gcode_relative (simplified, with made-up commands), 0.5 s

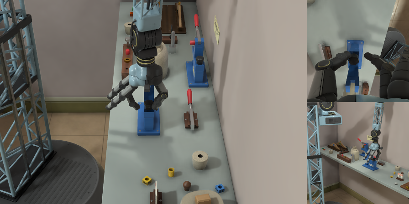R 537 -27 134, -1 1 -100, -93 -38 1, 40, tips 0 -34 177, 30 124 157, 0 29 178, -30 124 157. Base. Camera 1033 -1217 1136, -29 74 -61, 93 37 1

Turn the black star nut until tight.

G91 G1 X27.8 Y13.7 Z-0.3 A0.0 B0.0 C0.0 S28.7
M100 (thumb) 0.0 -3.8 0.6
M100 (base) -0.2 0.0 0.0
